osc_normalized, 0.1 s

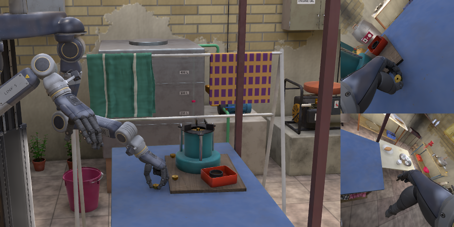R 463 -205 331, 0 0 -100, 100 0 0, 96, tips 15 -12 123, 21 106 124, 4 106 125, -13 107 122, -28 104 102. L 450 228 19, 0 0 -100, -90 -43 0, 17, tips 15 -29 124, 24 -59 125, 7 -63 125, -10 -40 59, -21 -40 54. Base. Camera 1268 -1162 735, -46 85 -26, 88 48 -1

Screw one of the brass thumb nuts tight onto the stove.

[0.000, 0.000, 0.000, 0.000, 0.000, 0.000, -1.00, 0.000, 0.000, 0.000, 0.000, 0.000, 0.000, 0.000, 0.000, 0.000, 0.000, 0.000, 0.000, 0.000, 0.000, 0.000, -0.001, -0.004, 0.030, 0.000, 0.000, 0.000, 0.95, 0.000, 0.000, 0.000, 0.000, 0.000, 0.000, 0.000, 0.000, 0.000, 0.000, 0.000, 0.000, -0.006, -0.003, -0.004, 0.000, 0.000, 0.000]
